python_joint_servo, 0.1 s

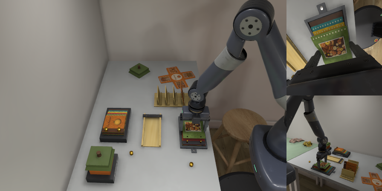R joints 19 44 109 0 27 65, 399 -118 43, 1 0 -100, -100 -10 -1, 96. Torso joints 521. Base. Camera 475 604 869, 15 -74 -66, -99 -16 -5
arm.servo_j([0.337, 0.765, 1.904, 0.006, 0.467, 1.133])
arm.gripper.move(0.096)
torso.move(0.521)
base.move(0.000, 0.000, 0.000)

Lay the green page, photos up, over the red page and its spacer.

arm.servo_j([0.317, 0.749, 1.912, 0.006, 0.475, 1.153])
